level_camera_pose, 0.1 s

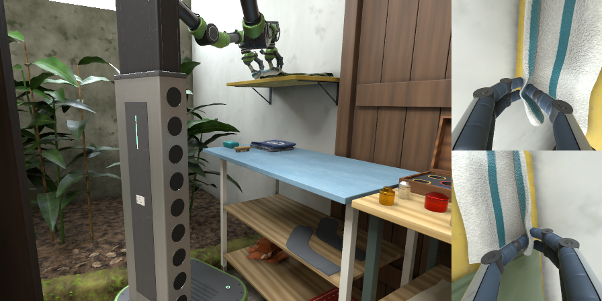R 307 -192 1678, 46 65 60, 59 -73 33, 1, tips 0 -4 146, 12 13 147, -12 16 147. L 221 -192 1827, 66 68 32, -59 74 -34, 1, tips 0 5 147, 12 -13 146, -12 -13 146. Base. Camera 1073, 0 18 98, 100 0 0
R577452670546565560559427533001t500500500i500500500m500500500 L555452707566568532441574466001t500500500i500500500m500500500 B500500500

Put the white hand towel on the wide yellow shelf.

R577452670546565560560427533000t500527483i500478490m500478491 L556452707566568532441573466000t500473483i500519492m500519491
